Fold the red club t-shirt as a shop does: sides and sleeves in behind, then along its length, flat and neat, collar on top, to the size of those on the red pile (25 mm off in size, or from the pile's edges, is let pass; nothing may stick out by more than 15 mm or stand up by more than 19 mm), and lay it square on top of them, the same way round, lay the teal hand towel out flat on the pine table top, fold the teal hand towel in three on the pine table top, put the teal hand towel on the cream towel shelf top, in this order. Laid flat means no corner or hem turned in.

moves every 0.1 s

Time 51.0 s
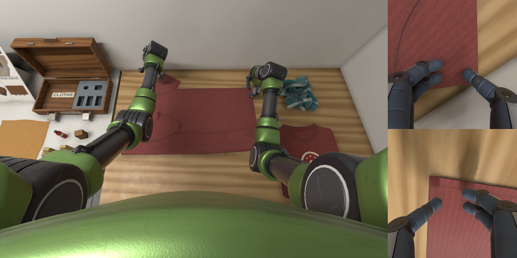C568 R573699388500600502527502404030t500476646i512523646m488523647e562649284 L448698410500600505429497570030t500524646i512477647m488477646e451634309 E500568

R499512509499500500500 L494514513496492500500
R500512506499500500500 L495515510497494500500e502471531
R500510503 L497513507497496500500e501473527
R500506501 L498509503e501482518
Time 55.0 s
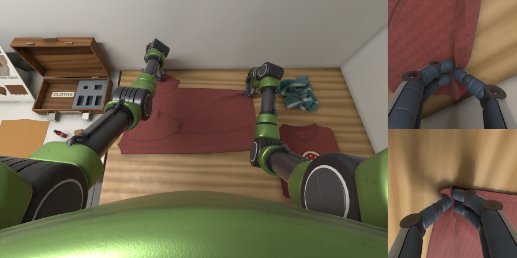C568 R574705388501600497527497404000t500491647i512507647m488507648e562648288 L449705413502600498423503563000t500509646i512493647m488492647e452623321 E500568

Ri500494500 Lt500495500i500506500m500505500
Rt500509496i500495497m500493497 Lt500499500i500501500m500505500
Rt500520491i500488493m500484493 Li500501499m500507499
Rt500529483i500481488m500477488 Lt500492496i500507497m500506497
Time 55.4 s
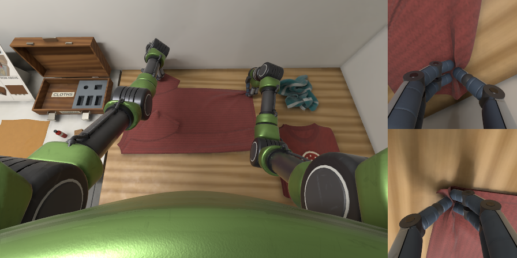C568 R574705388501600497527497404000t500492646i512505646m488506647e562648288 L449705414502600498423503563000t500509647i512494647m488494648e452622321 E500568

Rt500530481i500478487m500475486 Lt500481491i500515493m500513493
Lt500472483i500523488m500520488
Lt500471481i500525486m500523487
hold
Li500524487
hold
R500501498502500501500 L500498497502500501500
R500499497504500501500 L500494494503501503500
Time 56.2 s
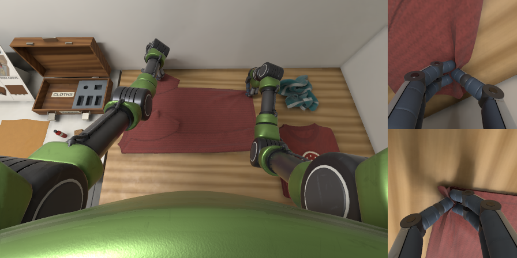C568 R574705388501600497527497404000t500493645i512504646m488505647e562648288 L449705413502600498423503563000t500506645i512496647m488495646e452623321 E500568

R500497496504500501500 L500489491504502503500
R500494495503500500500 L500484489504502502500
R500492495502500500500i500479488 L500479486503502500500
R499491494502500500500 L500476484503503500500
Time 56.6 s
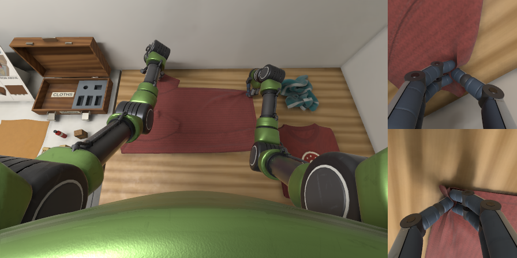C568 R574703387500600501527501404000t500494645i512504646m488505647e562650284 L449700410500600503424498565000t500506645i512496647m488495646e452632311 E500568

R499492493 L499474480503504500500
R500492492502500500500 L499473478503505500500
R500492491 L499473475503506500500
R500492490 L500473474503506500500
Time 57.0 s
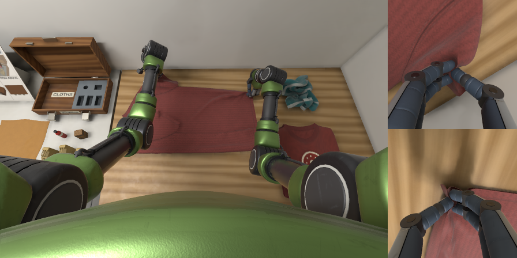C568 R574701385500600503527503404000t500494645i512504646m488505647e561651281 L449691403500600507428495569000t500506645i512496647m488495646e451640301 E500568

R500492490501501500500 L500474473503507501500
R500492490502501500500 L500475473502507501500
R500493490502500500500 L500477473502507501500
R500494490 L499480473502506501500
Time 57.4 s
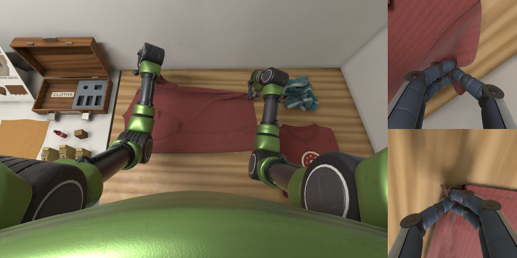C568 R574698381500600505527505404000t500494645i512504646m488505647e561652277 L449682394500599510434492575000t500506645i512496647m488495646e450646291 E500568

R500493490502500500500 L500482473503506500500
R499494490502500500500 L500483473503506500500
R499494489502500500500 L500484473503506501500
R500494490502500500500 L500485474503506501500
